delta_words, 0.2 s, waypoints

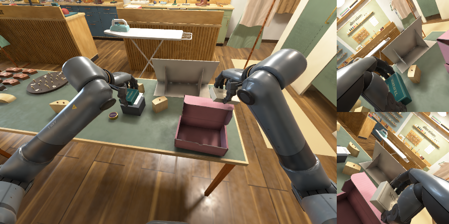R 207 315 408, -2 98 20, -15 -20 97, 51, tips 18 11 124, 26 79 125, 6 79 124, -15 72 121. L -158 341 430, 5 98 20, -24 21 -95, 71, tips 18 -2 124, 27 -89 124, 6 -90 125, -16 -90 121. Base. Head 3 46. Camera 625, 0 72 70, 100 0 0

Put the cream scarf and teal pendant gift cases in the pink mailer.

R up 1 near 1 ccw 1 close 14t501512499i499492499m500495499r500501500 L left 1 near 1 tipaway 0 close 14t501488501i500507500m500503500r500502500 B500500352
